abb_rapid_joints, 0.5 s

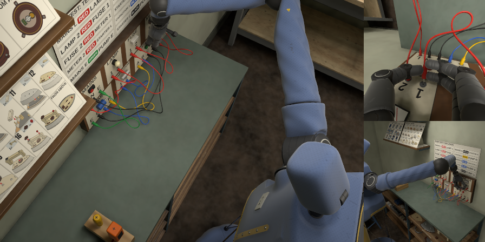R joints 131 57 -139 94 -77 -4 36, 795 -669 245, 19 -36 -92, 13 93 -34, 4, tips 0 -14 159, 15 11 161, -15 15 161. Torso joints 683. Base. Camera 353 367 1489, 12 -47 -87, -92 -37 7
MoveAbsJ [131.3,56.6,-138.8,94.3,-77.2,-3.8,36.3], vmax, fine, tool0;
g_MoveTo 3.8;
Set_thumb [0.0,-13.7,158.9];
Set_index [15.2,10.5,160.6];
Set_middle [-15.2,14.7,160.6];
Set_torso [682.9];
Set_base [0.0,0.0,0.0];

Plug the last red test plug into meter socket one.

MoveAbsJ [130.3,55.9,-138.4,92.5,-76.6,-3.4,35.4], vmax, fine, tool0;
g_MoveTo 0.0;
Set_thumb [0.0,-9.5,156.6];
Set_index [15.2,6.4,158.4];
Set_middle [-15.2,11.3,158.7];
Set_base [0.0,0.1,0.0];
